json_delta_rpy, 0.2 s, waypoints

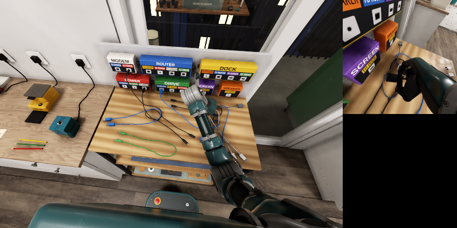R 576 -127 50, 36 9 -93, 1 -100 -10, 0, tips 17 37 106, 22 52 108, 6 45 62, -10 43 56, -22 42 50. Base. Head 6 57. Camera 122 5 665, 54 5 -84, 10 -100 0

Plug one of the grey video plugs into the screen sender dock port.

{"arm": {"position": {"x": 16.8, "y": 3.7, "z": -1.7}, "rotation": {"roll": 0.1, "pitch": -0.2, "yaw": -1.6}, "thumb": {"thumb_x": 1.2, "thumb_y": 7.4, "thumb_z": -4.2}, "index": {"index_x": -1.2, "index_y": -6.4, "index_z": -4.1}, "ring": {"ring_x": -0.1, "ring_y": 0.3, "ring_z": -0.1}, "little": {"little_x": 0.4, "little_y": 0.0, "little_z": -0.1}}}
